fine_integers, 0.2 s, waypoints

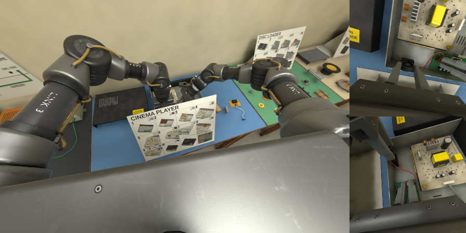R 552 -108 55, -7 62 -78, 99 11 0, 6. L 511 -10 75, 5 0 -100, 11 -99 0, 34. Base. Camera 114 -11 701, 47 -8 -88, -17 -99 0
55213,-10829,5453,-17220,-19182,-5946,565,51118,-1041,7506,-31342,-1695,-760,3379,0,0,0

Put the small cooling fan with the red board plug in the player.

55132,-10824,5033,-17237,-19173,-5945,30,51040,-1037,6988,-31345,-1692,-751,50,0,0,-1
